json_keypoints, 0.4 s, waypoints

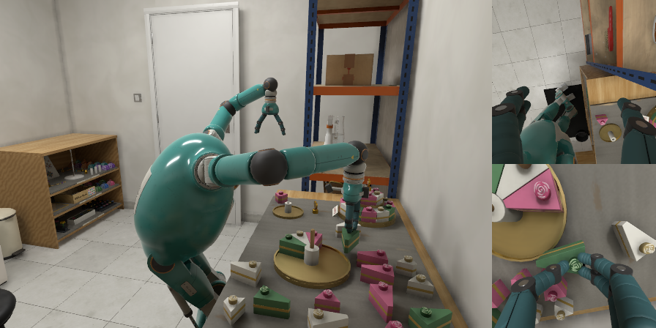R 464 -436 106, 2 0 -100, 58 81 1, 11, tips 0 -15 145, 12 13 146, -12 13 146. L 394 316 295, 0 1 -100, 80 -60 0, 126, tips 0 75 145, 12 -74 147, -12 -74 147. Base. Camera -10 -1277 541, 17 95 -25, 98 -17 -1
{"right": {"points": [462.5, -435.5, 225.7, 455.2, -448.5, 105.6, 473.3, -423.1, 105.8], "thumb": [0.0, -15.0, 144.6], "index": [11.5, 13.3, 146.3], "middle": [-11.5, 13.3, 146.3]}, "left": {"points": [394.0, 314.9, 414.5, 452.8, 272.4, 294.2, 335.8, 359.9, 294.8], "thumb": [0.0, 75.1, 145.5], "index": [11.5, -74.1, 146.5], "middle": [-11.5, -74.1, 146.5]}, "base": [0.0, 0.0, 0.000]}

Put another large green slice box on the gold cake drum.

{"right": {"points": [401.3, -437.1, 223.0, 393.8, -442.9, 103.0, 410.1, -431.2, 103.1], "thumb": [0.0, -8.0, 141.9], "index": [11.5, 8.2, 144.6], "middle": [-11.5, 8.3, 144.7]}, "left": {"points": [394.3, 314.8, 414.5, 453.2, 272.4, 294.2, 336.2, 359.9, 294.8]}, "base": [-0.1, 0.1, 0.000]}
